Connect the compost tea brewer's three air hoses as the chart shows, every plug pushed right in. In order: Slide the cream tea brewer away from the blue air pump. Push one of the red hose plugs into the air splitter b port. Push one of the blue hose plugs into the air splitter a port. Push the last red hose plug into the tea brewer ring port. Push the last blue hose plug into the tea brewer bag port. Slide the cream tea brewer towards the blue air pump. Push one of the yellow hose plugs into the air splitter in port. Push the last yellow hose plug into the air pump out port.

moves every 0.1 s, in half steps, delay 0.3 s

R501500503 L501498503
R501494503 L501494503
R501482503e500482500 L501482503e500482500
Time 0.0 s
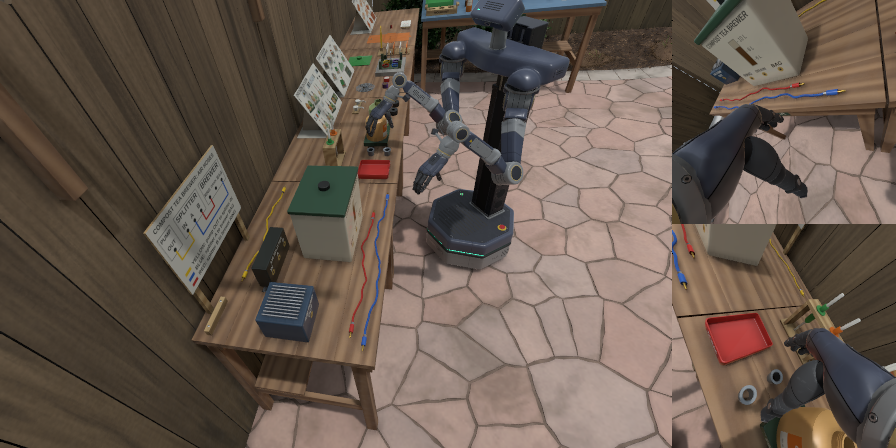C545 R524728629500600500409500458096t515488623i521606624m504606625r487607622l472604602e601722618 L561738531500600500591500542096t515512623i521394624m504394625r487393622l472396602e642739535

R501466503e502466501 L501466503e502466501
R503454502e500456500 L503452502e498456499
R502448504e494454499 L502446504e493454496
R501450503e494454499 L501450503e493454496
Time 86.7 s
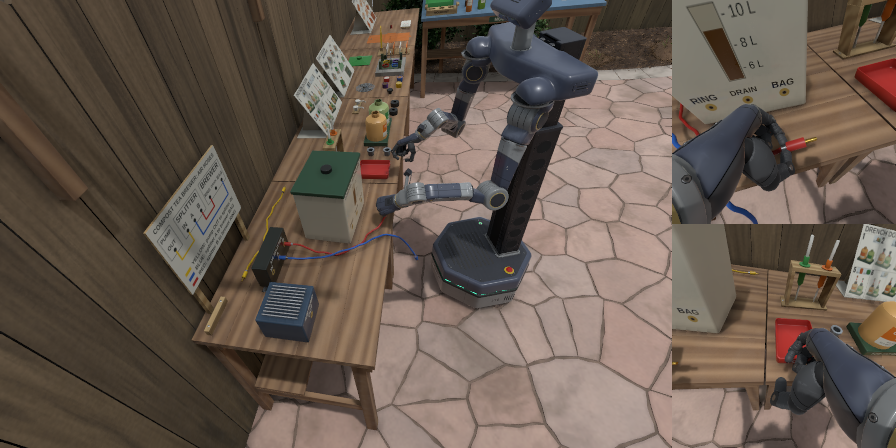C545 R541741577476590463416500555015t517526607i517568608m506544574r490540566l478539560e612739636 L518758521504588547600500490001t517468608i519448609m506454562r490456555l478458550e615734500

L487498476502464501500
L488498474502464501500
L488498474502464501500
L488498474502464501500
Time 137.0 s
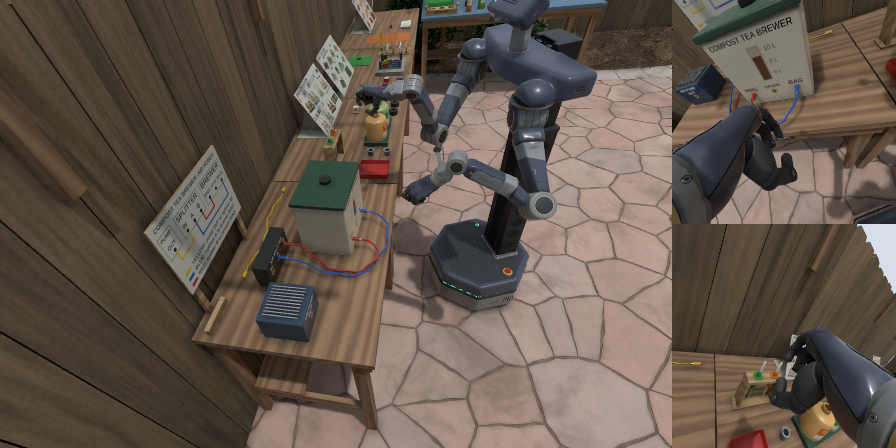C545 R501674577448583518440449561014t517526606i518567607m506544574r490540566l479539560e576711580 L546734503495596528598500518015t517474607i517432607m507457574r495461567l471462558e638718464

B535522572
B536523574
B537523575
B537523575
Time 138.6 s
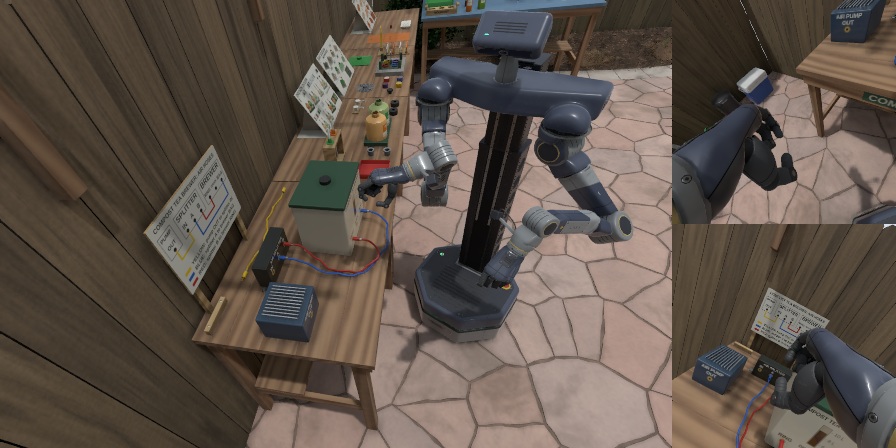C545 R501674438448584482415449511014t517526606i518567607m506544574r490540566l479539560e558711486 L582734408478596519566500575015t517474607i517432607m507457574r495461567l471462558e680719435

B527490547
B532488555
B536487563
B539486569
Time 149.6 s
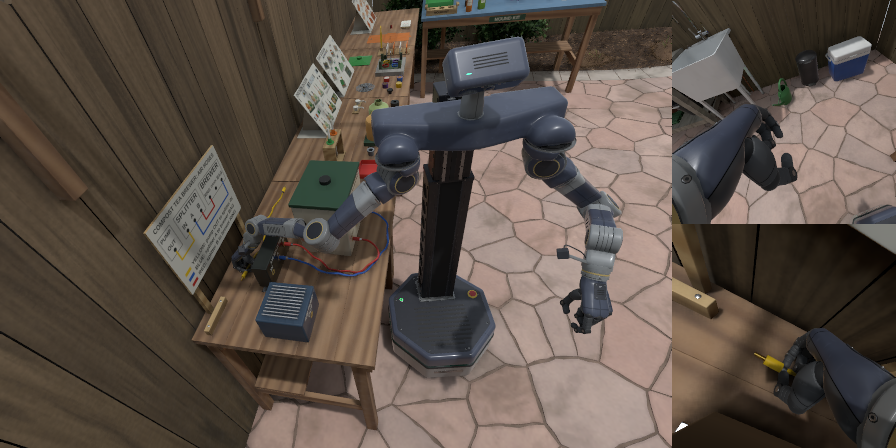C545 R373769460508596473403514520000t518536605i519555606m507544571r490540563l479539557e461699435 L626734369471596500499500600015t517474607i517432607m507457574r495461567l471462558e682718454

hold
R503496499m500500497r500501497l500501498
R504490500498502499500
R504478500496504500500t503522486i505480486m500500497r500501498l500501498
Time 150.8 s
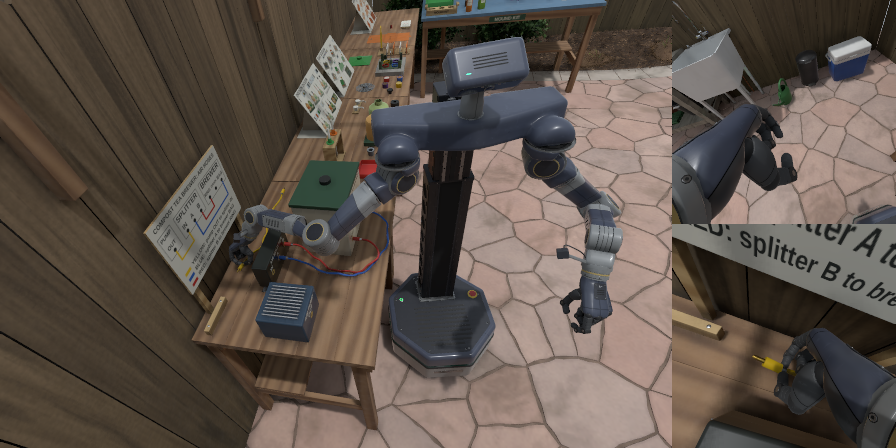C545 R374753457503593464405515529000t517536607i520555608m507545562r490542555l478542550e461694429 L626734369471596500499500600015t517474607i517432607m507457574r495461567l471462558e682718454

R515414472480524514500t503517490i502484490
R515412472480524514500t503519488i503482488e528460449
R517410473479524515500t503522486i504480486e530456450
R519410476479522515500t504524484i505479484e534458453
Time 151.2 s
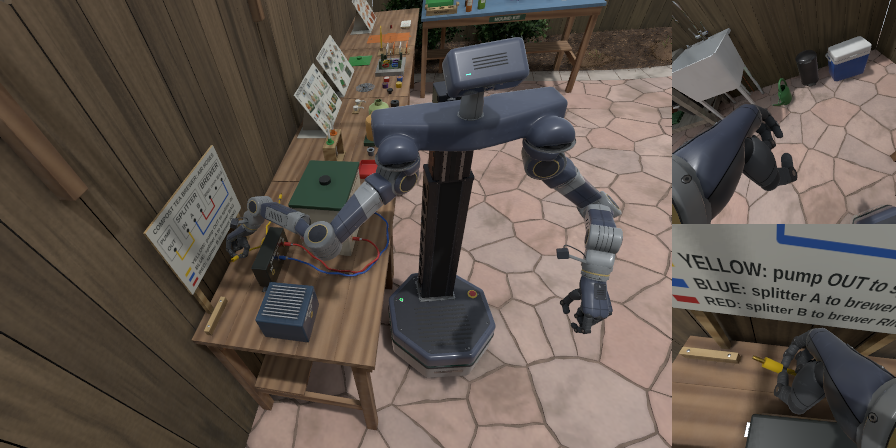C545 R376735451488586450411513543000t517536607i520555608m507545562r490543555l478542550e465687419 L626734369471596500499500600015t517474607i517432607m507457574r495461567l471462558e682719454

R520408479481520516500t504524483i505478483e532456459
R520404482480520518500e536456461
R521404485480520518500t504523485i505479485e539458463
R520404486481518519500t503519488i504483488e539456467
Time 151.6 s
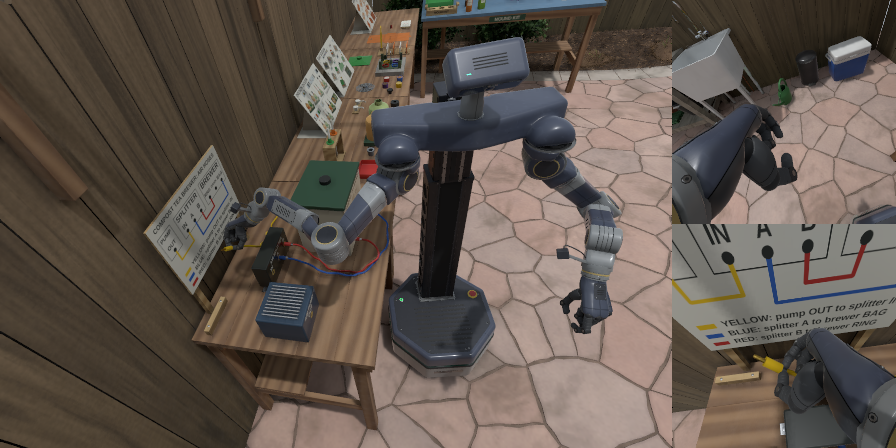C545 R379715445469575442418510557000t517536607i519555608m507545562r490543555l478542550e471678408 L626734369471596500499500600015t517474607i517432607m507457574r495461567l471462558e682719454

R522402487481518519500t502515492i503486492m500501499r499501499l500500499
R522402487484518518500t502512493i502488493m500500499
R520402486488520521500
R520402486490520520500i502488493m500499501r500500501l501500501e557464472
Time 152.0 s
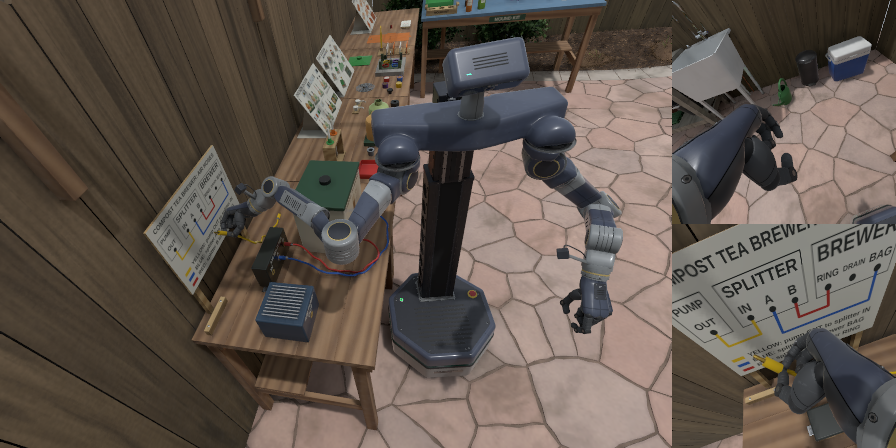C545 R383693441449560438427508567000t517536607i519555608m507545562r490543555l478542550e480668400 L626734369471596500499500600015t517474607i517432607m507457574r495461567l471462558e682719454

R519400488495520520500e561462474
R518400490499522521500
R518400490503524518500t502514492i502487492
R516400489506526518500t502513493i502488493
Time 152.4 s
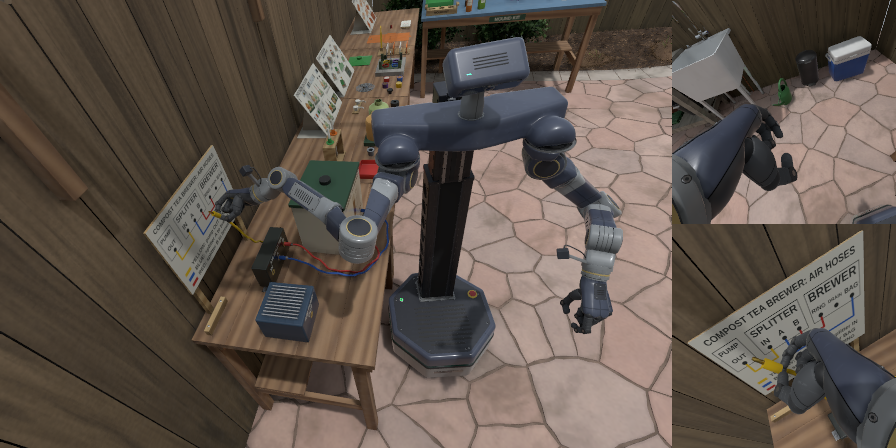C545 R387670438432546442437504577000t517535607i520555608m507545562r490544555l478542550e491660394 L626734369471596500499500600015t517474607i517432607m507457574r495461567l471462558e682719454

R516400489507524519500t502514492i502487492
R520402486508524517500i503488493
R525404482508522514500t502513493
R531408477507520511500t503515491i503486491
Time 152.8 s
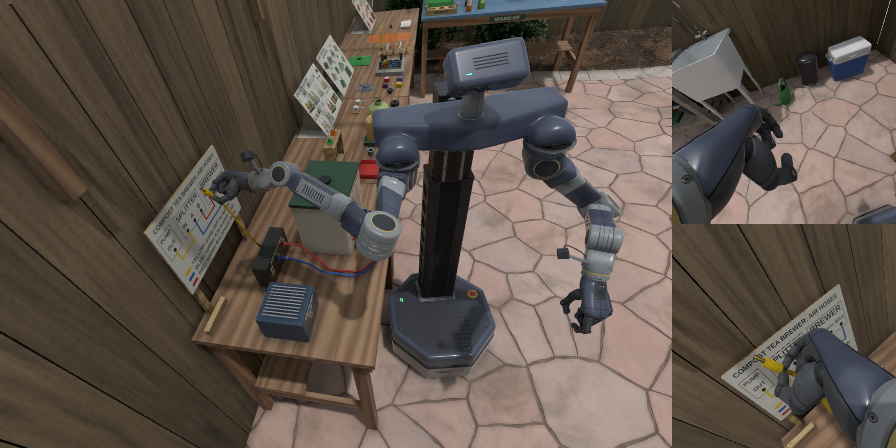C545 R390648436417536458453493588000t517535607i519555608m507545562r490544556l478542551e503654390 L626734369471596500499500600015t517474607i517432607m507457574r495461567l471462558e682719454

R538416472506518506500t503518489i504484489
R547422465504516505500t503520487i504482487
R553426462503516502500t504522486i505480486e514510497
R557430460502514501500t504524484i505479484
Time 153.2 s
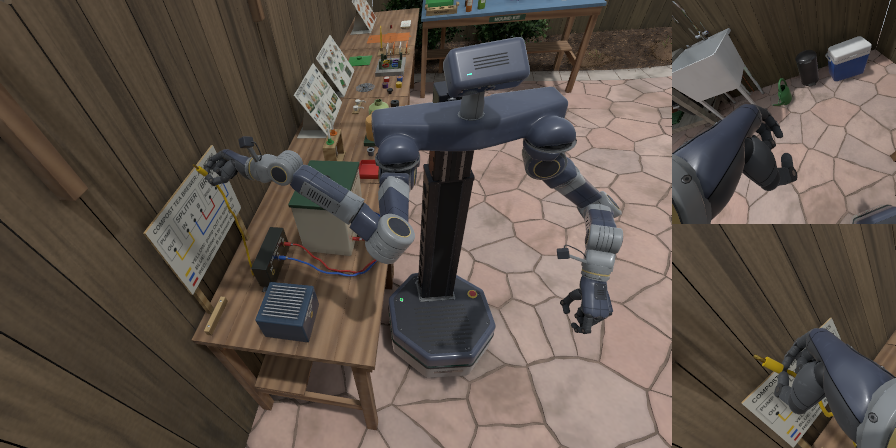C545 R396627431408530474468484593000t517536607i519555608m507545562r490544556l478542551e510656388 L626734369471596500499500600015t517474607i517432607m507457574r495461567l471462558e682719454

R562434460500512500500t504525483i505478483
R563446459498508499500
R564460457494504499500e534490497
R565476458492500498500
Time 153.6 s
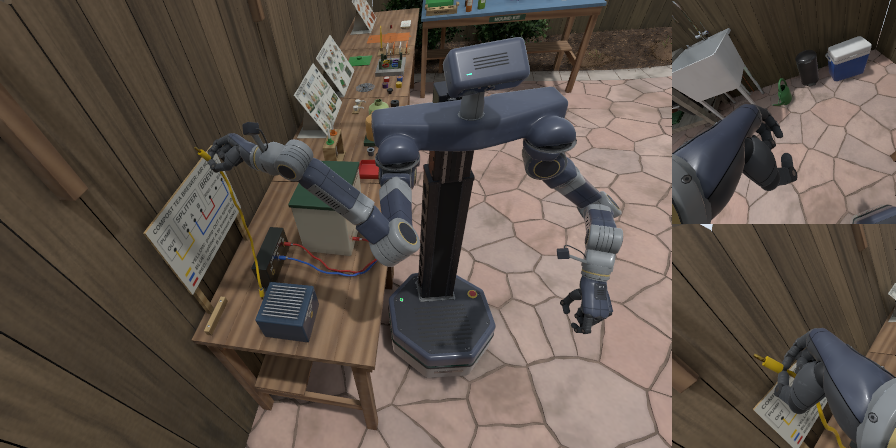C545 R408610422405529485480481596000t517536607i519555608m507545562r490544556l478542551e513658387 L626734369471596500499500600015t517474607i517432607m507457574r495461567l471462558e682719454

R568486457489498498500
R569498455488494497500
R569506455486492496500e556502501
R567508459486492496500e555504503
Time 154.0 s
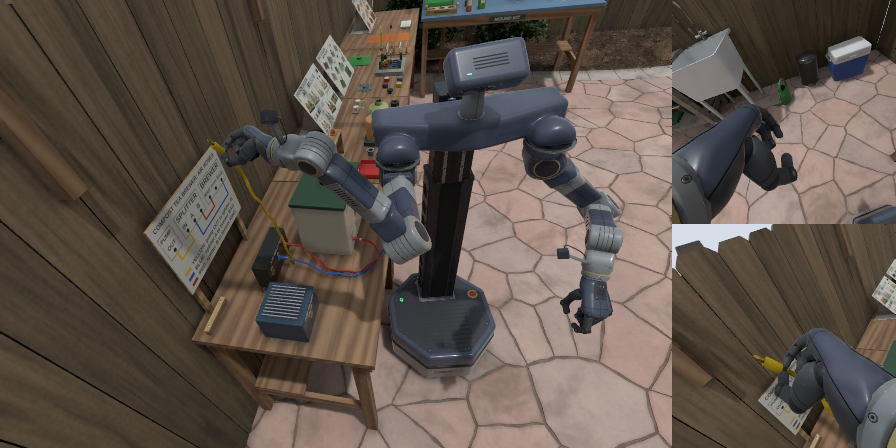C545 R423603412405529487482486597000t517536607i519555608m507545562r490544556l478542551e519657387 L626734369471596500499500600015t517474607i517432607m507457574r495461567l471462558e681719455

R565506462486492496500e549506504
R555504468488494497500e537506504
R543504475490496497500e530506504
R529504483495498497500e521502504
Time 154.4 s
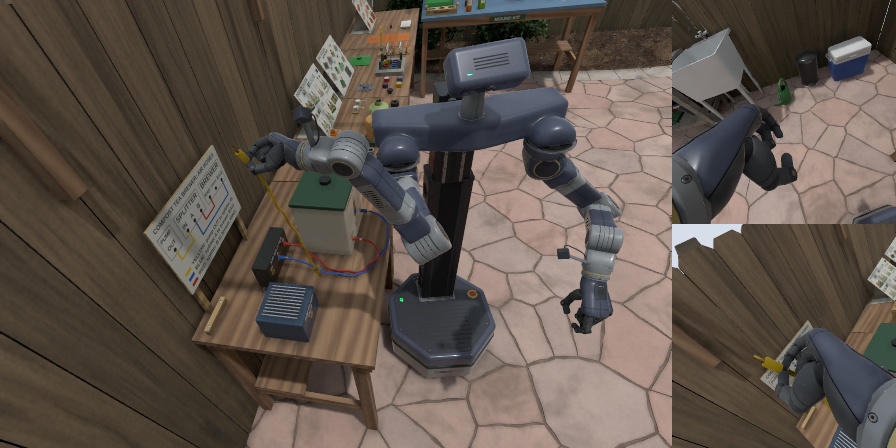C545 R438604402407529479477496597000t517536607i519555608m507545562r490544556l478542551e530658387 L626734369471596500499500600015t517474607i517432607m507457574r495461567l471462558e682719454

R518502490497498498500
R508500495
hold
hold
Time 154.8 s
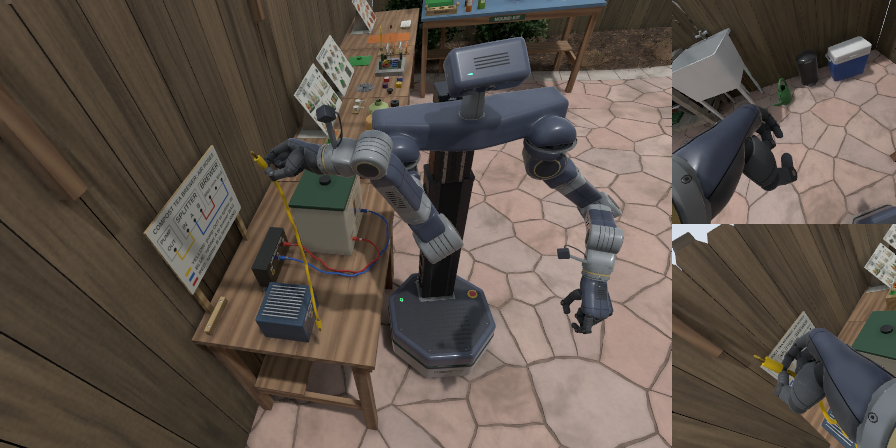C545 R447605396408529474474503597000t517536607i519555608m507545562r490544556l478542551e537659388 L626734369471596500499500600015t517474607i517432607m507457574r495461567l471462558e682719455

hold
R498500503
R498500503
R495502504
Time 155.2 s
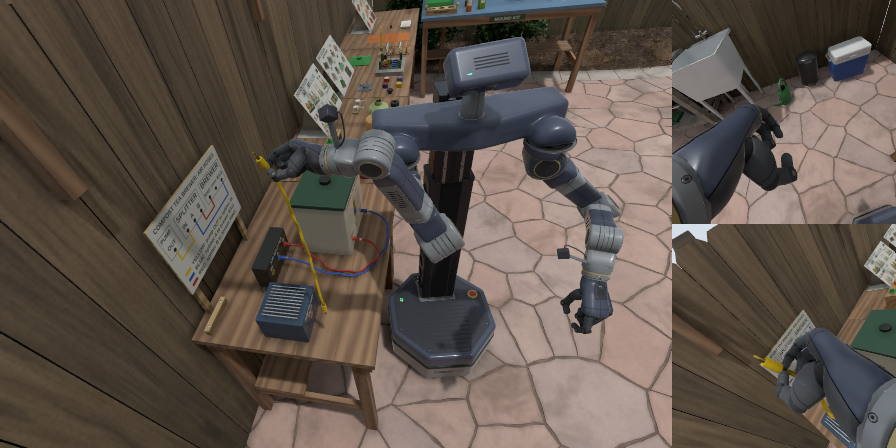C545 R448605395408529474474504596000t517536607i519555608m507545562r490544556l478542551e538659388 L626734369471596500499500600015t517474607i517432607m507457574r495461567l471462558e682719455

hold
hold
hold
hold
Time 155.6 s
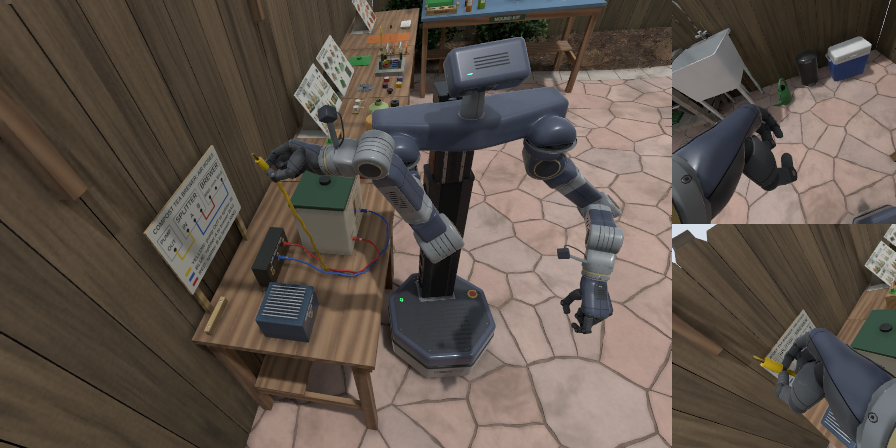C545 R448605395408529474474503596000t517536607i519555608m507545562r490544556l478542551e538659388 L626734369471596500499500600015t517474607i517432607m507457574r495461567l471462558e682719455

hold
hold
hold
hold
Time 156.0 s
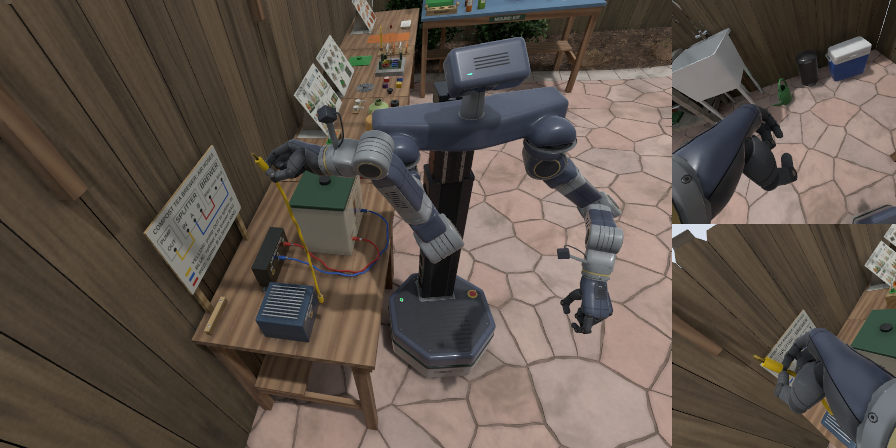C545 R448605395408529474474503596000t517536607i519555608m507545562r490544556l478542551e538659388 L626734369471596500499500600015t517474607i517432607m507457574r495461567l471462558e682719455

hold
hold
hold
hold
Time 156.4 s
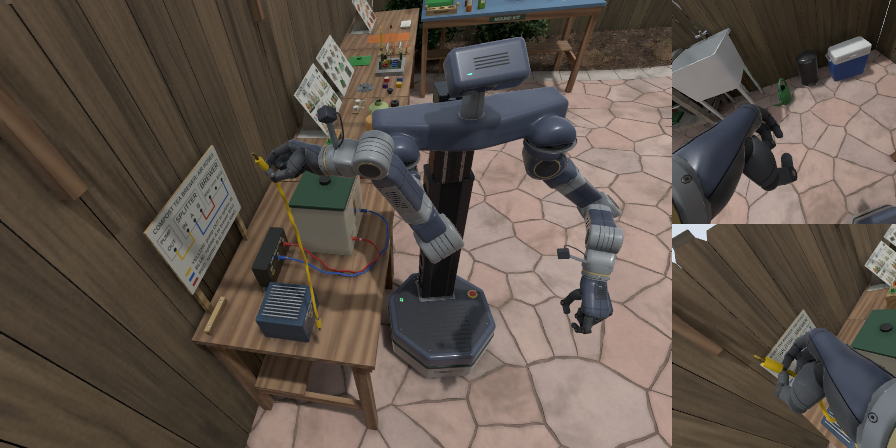C545 R448605395408529474474503596000t517536607i519555608m507545562r490544556l478542551e538659388 L626734369471596500499500600015t517474607i517432607m507457574r495461567l471462558e682719455

hold
hold
hold
hold
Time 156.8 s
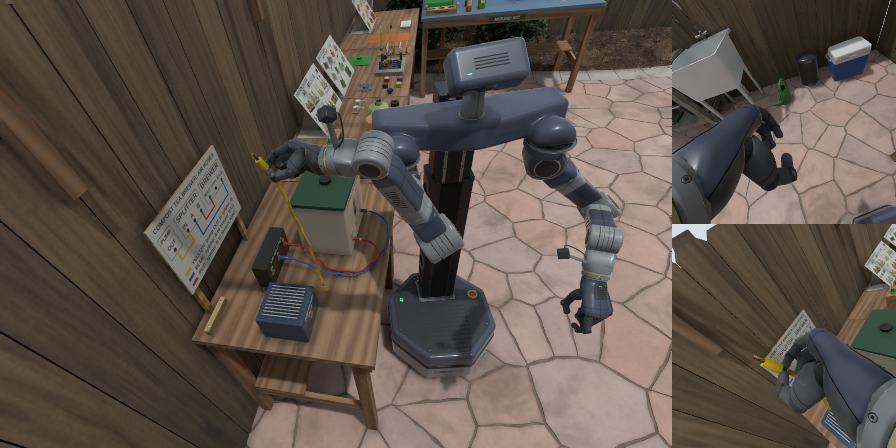C545 R448605395408529474474503596000t517536607i519555608m507545562r490544556l478542551e538659388 L626734369471596500499500600015t517474607i517432607m507457574r495461567l471462558e682719455

hold
hold
hold
hold
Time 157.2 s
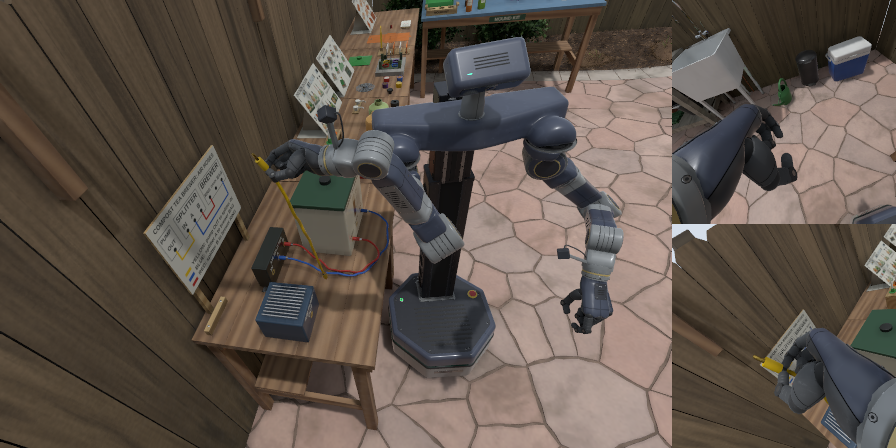C545 R448605395408529474474503596000t517536607i519555608m507545562r490544556l478542551e538659388 L626734369471596500499500600015t517474607i517432607m507457574r495461567l471462558e682719455

hold
hold
hold
hold
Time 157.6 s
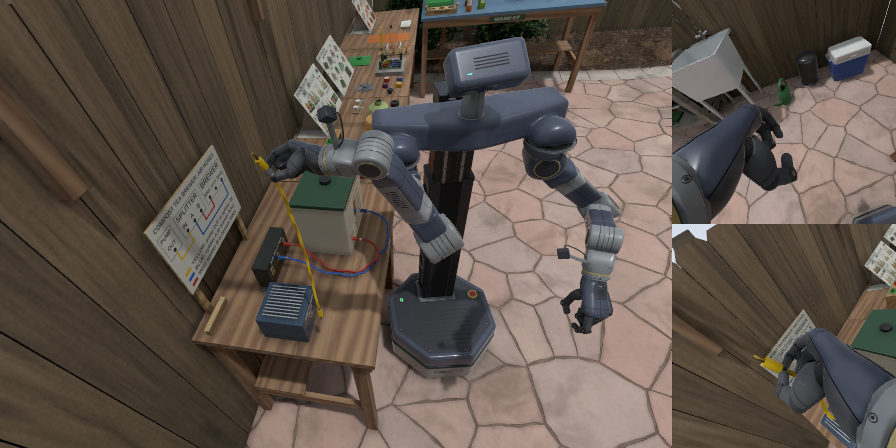C545 R448605395408529474474503596000t517536607i519555608m507545562r490544556l478542551e538659388 L626734369471596500499500600015t517474607i517432607m507457574r495461567l471462558e682719455

hold
hold
hold
hold
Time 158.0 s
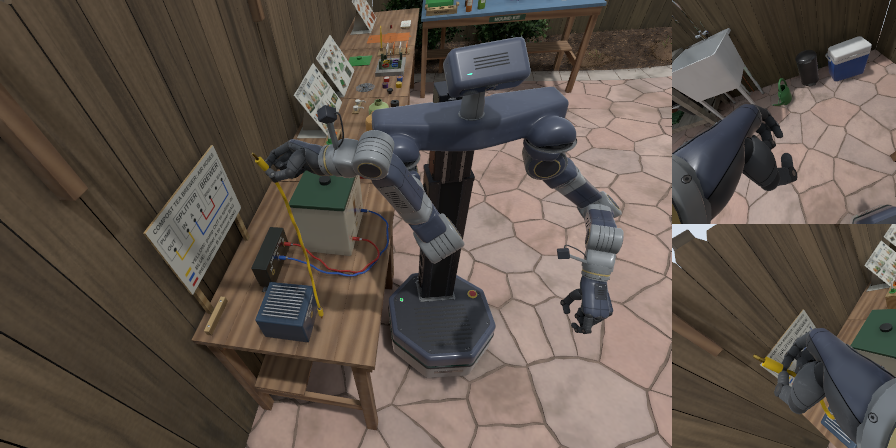C545 R448605395408529474474503596000t517536607i519555608m507545562r490544556l478542551e538659388 L626734369471596500499500600015t517474607i517432607m507457574r495461567l471462558e682719455

hold
hold
hold
hold
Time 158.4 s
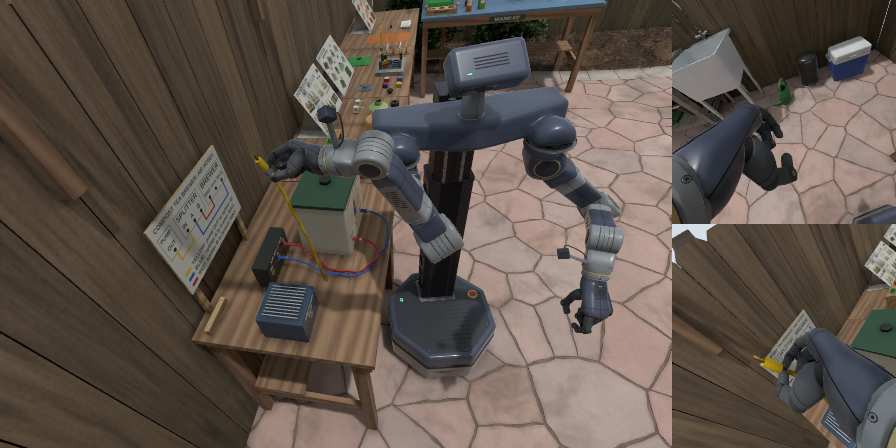C545 R448605395408529474474503596000t517536607i519555608m507545562r490544556l478542551e538659388 L626734369471596500499500600015t517474607i517432607m507457574r495461567l471462558e682719455

hold
hold
hold
hold
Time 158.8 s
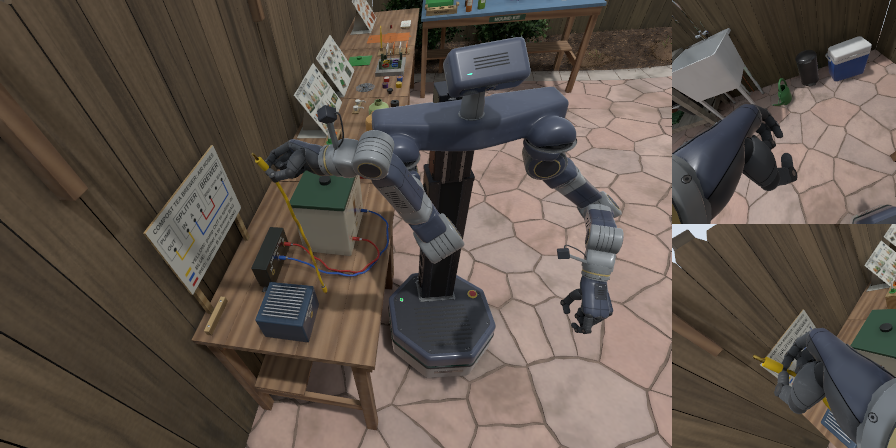C545 R448605395408529474474503596000t517536607i519555608m507545562r490544556l478542551e538659388 L626734369471596500499500600015t517474607i517432607m507457574r495461567l471462558e682719455

hold
hold
hold
hold
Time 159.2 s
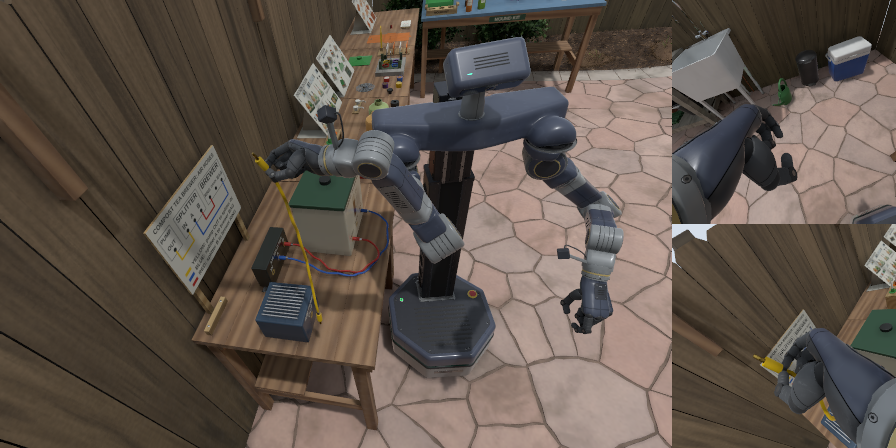C545 R448605395408529474474503596000t517536607i519555608m507545562r490544556l478542551e538659388 L626734369471596500499500600015t517474607i517432607m507457574r495461567l471462558e682719455

hold
hold
hold
hold
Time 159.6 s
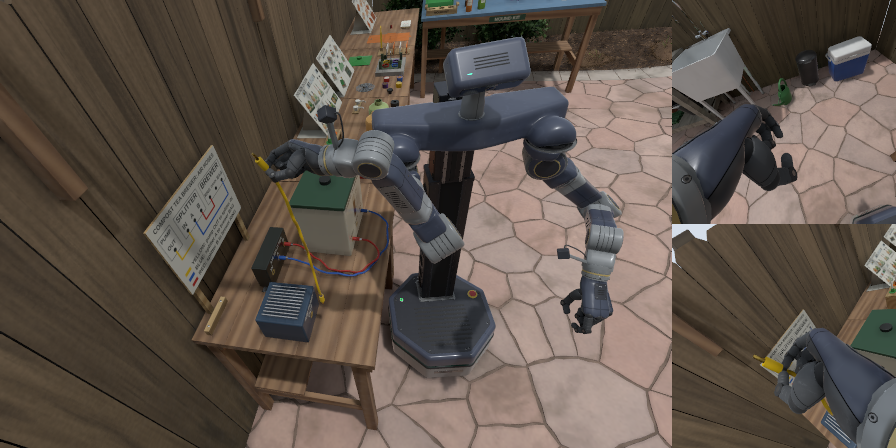C545 R448605395408529474474503596000t517536607i519555608m507545562r490544556l478542551e538659388 L626734369471596500499500600015t517474607i517432607m507457574r495461567l471462558e682719455

hold
hold
hold
hold
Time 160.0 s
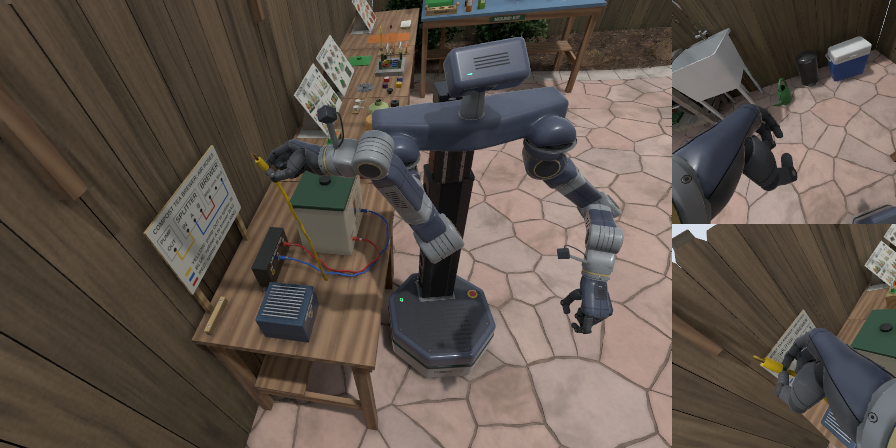C545 R448605395408529474474503596000t517536607i519555608m507545562r490544556l478542551e538659388 L626734369471596500499500600015t517474607i517432607m507457574r495461567l471462558e682719455

hold
hold
hold
hold
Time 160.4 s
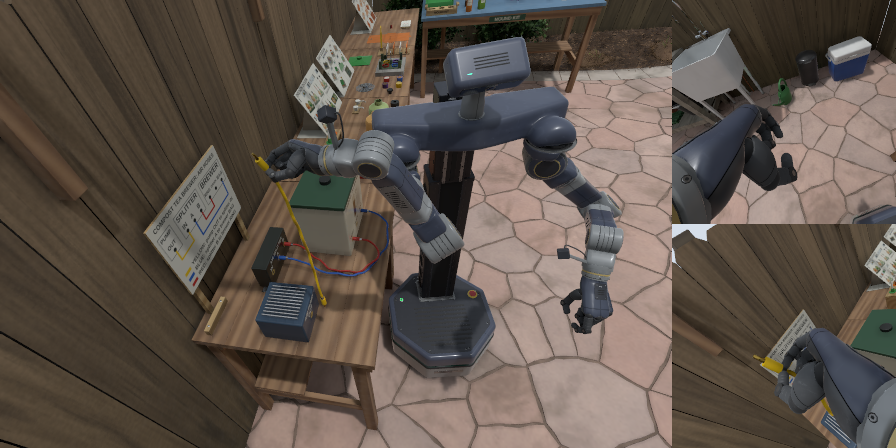C545 R448605395408529474474503596000t517536607i519555608m507545562r490544556l478542551e538659388 L626734369471596500499500600015t517474607i517432607m507457574r495461567l471462558e682719455

hold
hold
hold
hold
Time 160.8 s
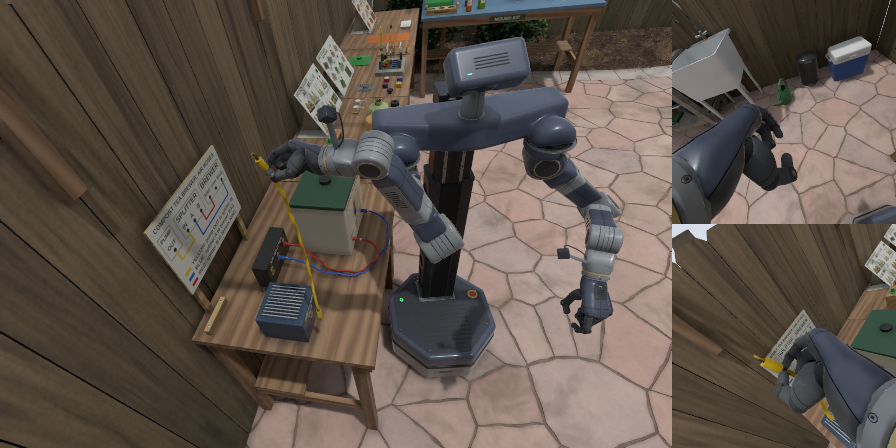C545 R448605395408529474474503596000t517536607i519555608m507545562r490544556l478542551e538659388 L626734369471596500499500600015t517474607i517432607m507457574r495461567l471462558e682719455

hold
hold
hold
hold
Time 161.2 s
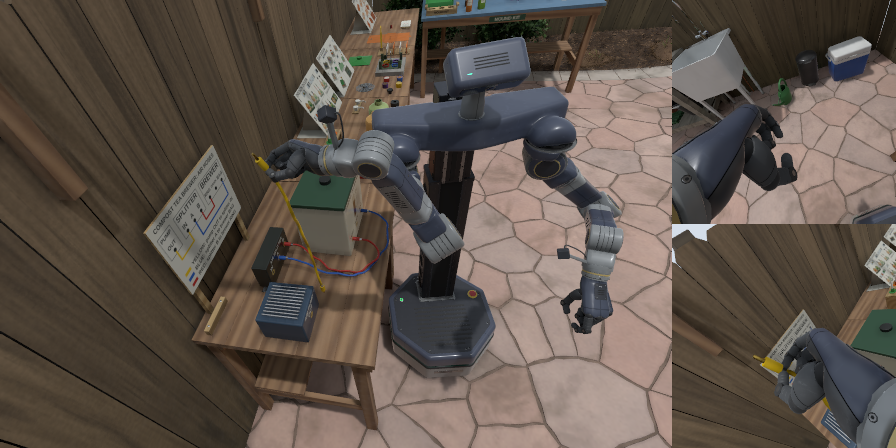C545 R448605395408529474474503596000t517536607i519555608m507545562r490544556l478542551e538659388 L626734369471596500499500600015t517474607i517432607m507457574r495461567l471462558e682719455

hold
hold
hold
hold
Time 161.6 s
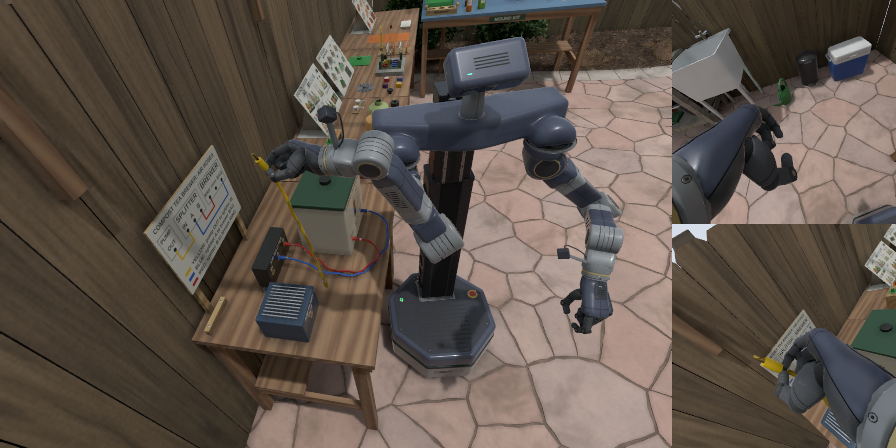C545 R448605395408529474474503596000t517536607i519555608m507545562r490544556l478542551e538659388 L626734369471596500499500600015t517474607i517432607m507457574r495461567l471462558e682719455

hold
hold
hold
hold
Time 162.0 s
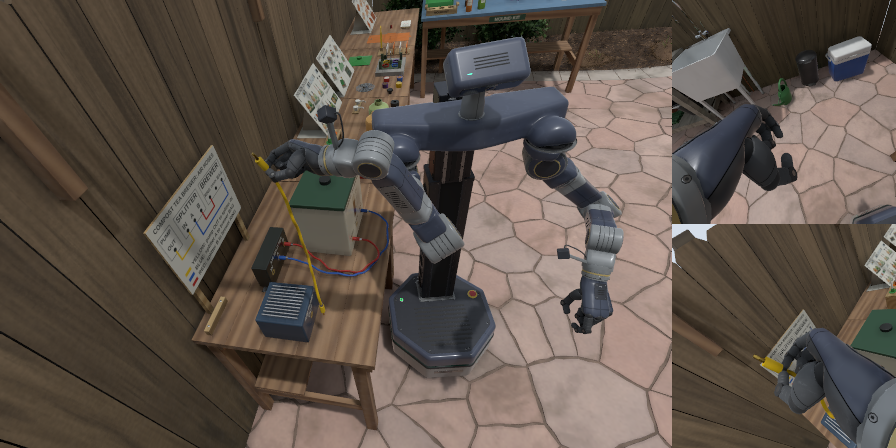C545 R448605395408529474474503596000t517536607i519555608m507545562r490544556l478542551e538659388 L626734369471596500499500600015t517474607i517432607m507457574r495461567l471462558e682719455

R501506505
R508516507
R515530509497504501500
R519542514
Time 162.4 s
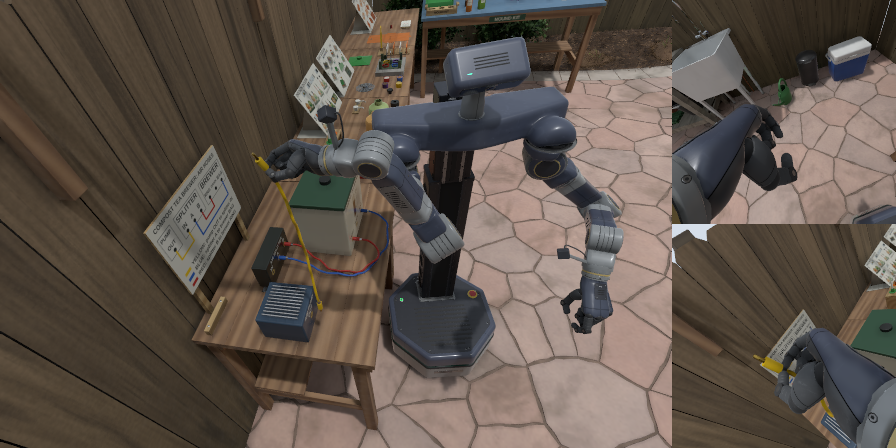C545 R448605395408529474474503596000t517536607i519555608m507545562r490544556l478542551e538659388 L626734369471596500499500600015t517474607i517432607m507457574r495461567l471462558e682719455

R525554517498506499500
R531564519497508498500e529558510
R531572521498508496500t504523485i505479485
R530576528499508495500t504524483i505478483
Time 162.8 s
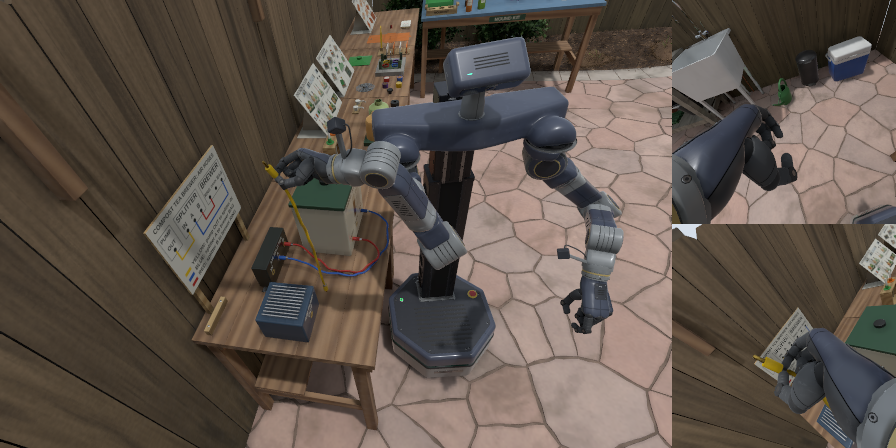C545 R451613397407528475476505597000t517536607i519555608m507545562r490544556l478542551e540666388 L626734369471596500499500600015t517474607i517432607m507457574r495461567l471462558e682719455

R526576534500508493500
R523574540502506489500e526556523
R519574546504506486500i505477482e528548524
R517574550504506486500e520548524
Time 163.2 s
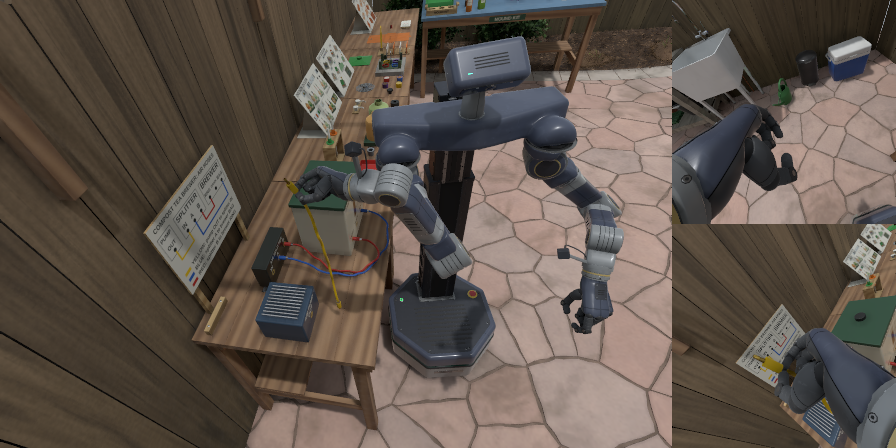C545 R459629403407530480482507598000t517536607i519555608m507545562r490544556l478542551e546680391 L626734369471596500499500600015t517474607i517432607m507457574r495461567l471462558e681718455

R514574553505506484500e519546526
R513574555506506483500
R513574555506508483500
R512574554505508484500
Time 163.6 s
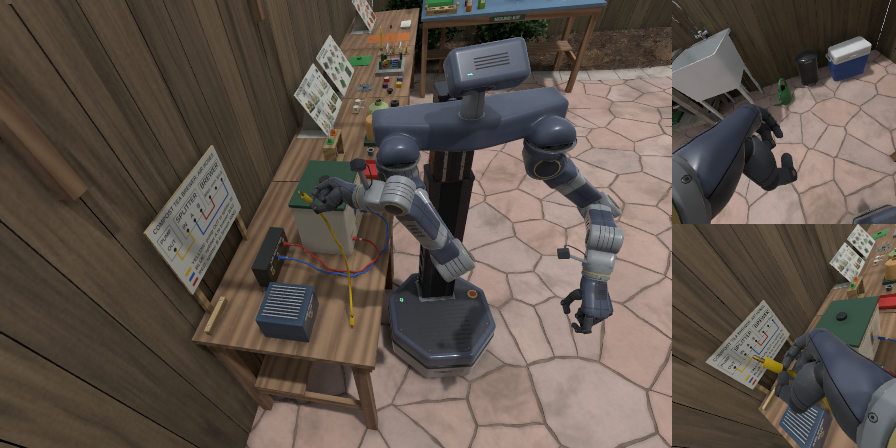C545 R463646413409539485486505599000t517536607i519555608m507545562r490544556l478542551e551692396 L626734369471596500499500600015t517474607i517432607m507457574r495461567l471462558e682719454

R512574554505506484500e512542533
R512574554504506482500e514540534
R507574554505508480500e506538532
R504576551505512480500e499538532
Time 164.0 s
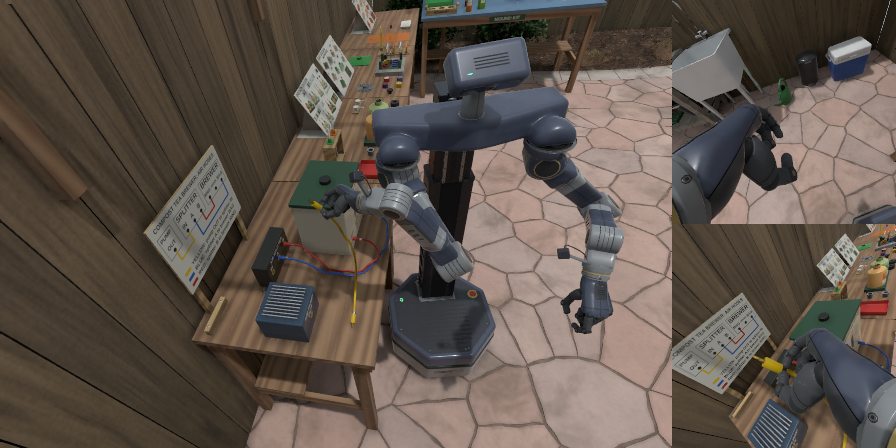C545 R466664425414550491491502600000t517536607i519555608m507545562r490544556l478542551e554703403 L626734369471596500499500600015t517474607i517432607m507457574r495461567l471462558e682719454

R499578551505514477500e493536526
R494578548505514477500e488530523
R490578543505514477500e486526519
R486578538504514474500
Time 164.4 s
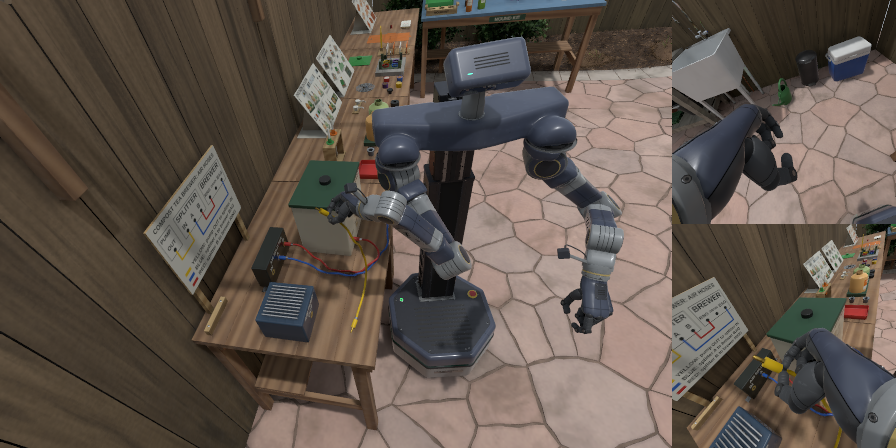C545 R468681436422562499499499600000t517536607i519555608m507545562r490544556l478542551e555712411 L626734369471596500499500600015t517474607i517432607m507457574r495461567l471462558e682719454

R479580531501512475500
R472582523498510476500
R467582515496508479500
R464582506495504481500e481508500
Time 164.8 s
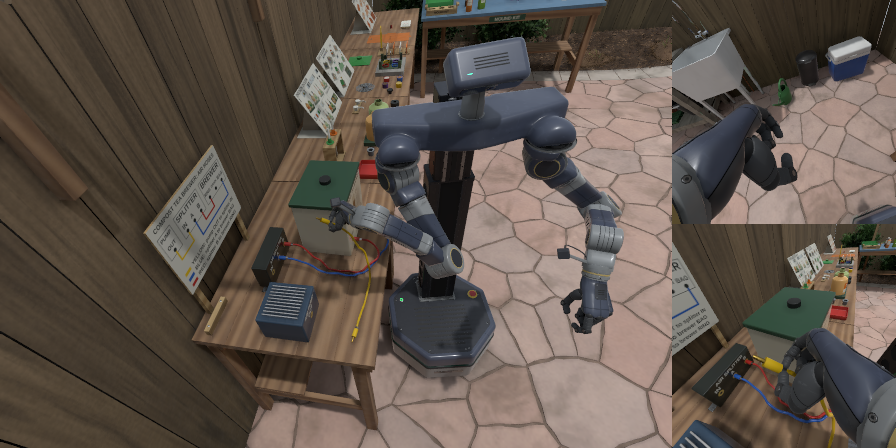C545 R466699446435575509509495599000t517536607i519555608m507545562r490544556l478542551e552719416 L626734369471596500499500600015t517474607i517432607m507457574r495461567l471462558e682719454

R461582499494500482500e482504496
R458582496493500481500e476504493
R456580495493500481500e469500486
R456576495493500484500
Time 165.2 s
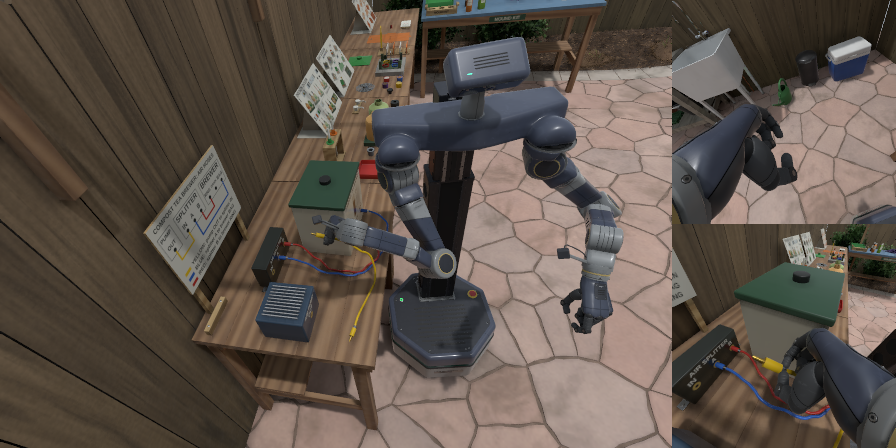C545 R459719448448585510513496599000t517536607i519555608m507545562r490544556l478542551e547722417 L626734369471596500499500600015t517474607i517432607m507457574r495461567l471462558e682719454

R456570492494500482500
R457564490495502481500
R455556489494504482500
R456550487494506482500
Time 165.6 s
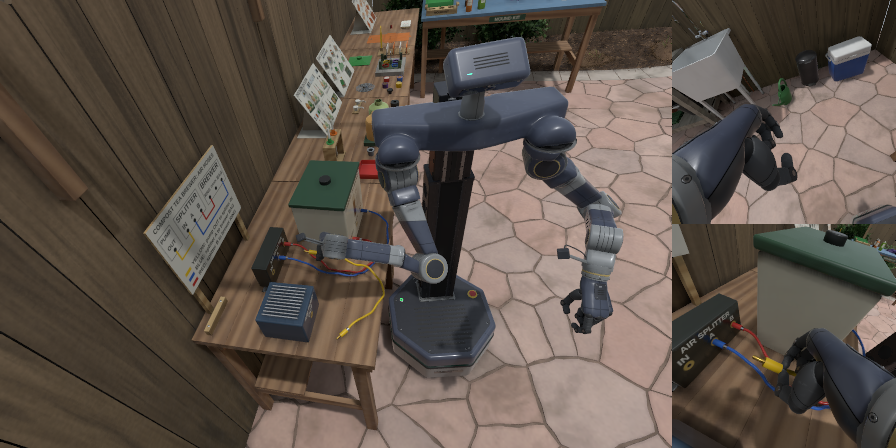C545 R450737446460591506513499599000t517536607i519555608m507545562r490544556l478542551e540723415 L626734369471596500499500600015t517474607i517432607m507457574r495461567l471462558e682719454

R459546487497506482500
R461540488497504482500
R466534491495504485500
R472528492497504489500
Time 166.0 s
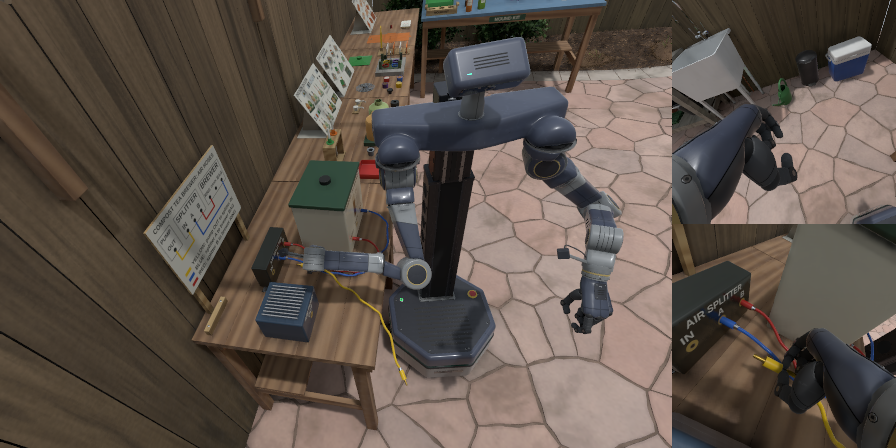C545 R441750443474596504517500599000t517536607i519555608m507545562r490544556l478542551e528720409 L626734369471596500499500600015t517474607i517432607m507457574r495461567l471462558e682719454

R481518493498502492500
R488510497499502495500
R496504500t504523484i505479484
Rt503519488i504482487m500501499r500500499
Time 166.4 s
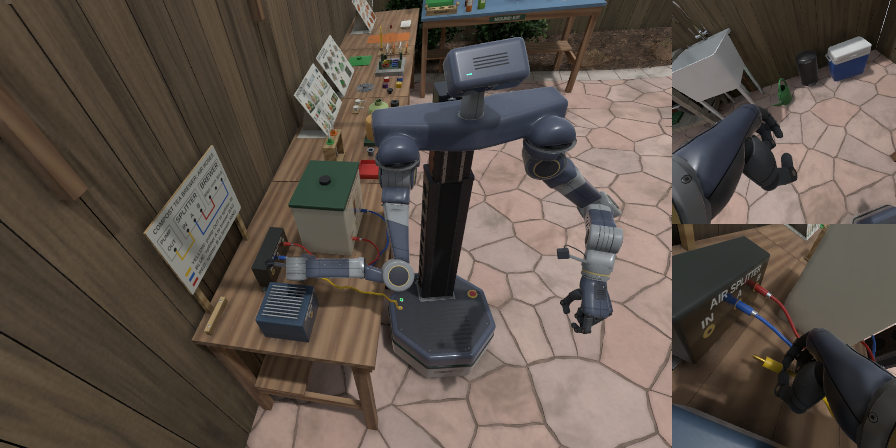C545 R434757441485599503520500598000t517536607i519555608m507545562r490544556l478542551e515716406 L626734369471596500499500600015t517474607i517432607m507457574r495461567l471462558e682719454

Rt502515491i503486491r500500498l500500499
R501500503t502513493i503488493r500500499
hold
Rm500500501l500500501
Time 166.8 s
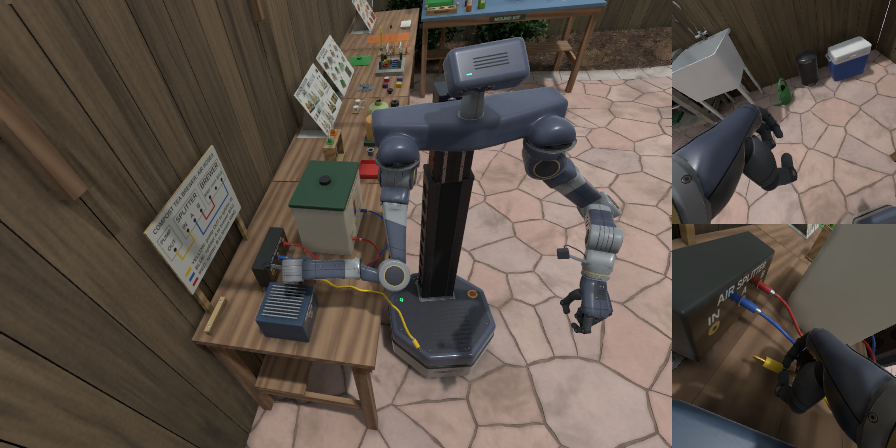C545 R433758440487599503521500598000t517536607i519555608m507545562r490544556l478542551e513716405 L626734369471596500499500600015t517474607i517432607m507457574r495461567l471462558e682719454

hold
R502498501
hold
hold
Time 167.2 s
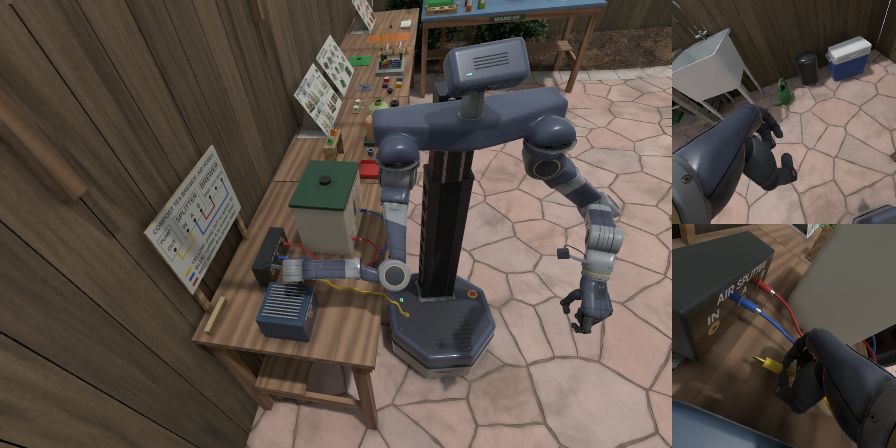C545 R433758440487599503520500598000t517536607i519555609m507546562r490544555l478542550e513716406 L626734369471596500499500600015t517474607i517432607m507457574r495461567l471462558e682719454

hold
hold
hold
hold
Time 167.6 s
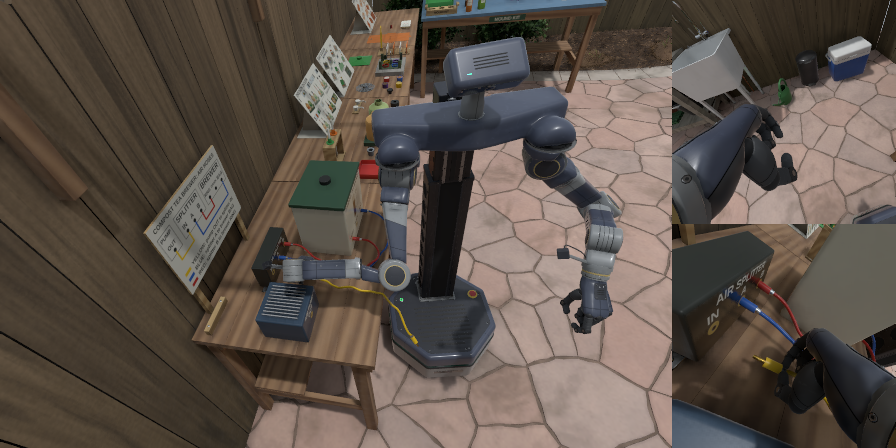C545 R434758440487599503520500598000t517536607i519555609m507546562r490544555l477542551e513716406 L626734369471596500499500600015t517474607i517432607m507457574r495461567l471462558e682719454

hold
hold
hold
hold
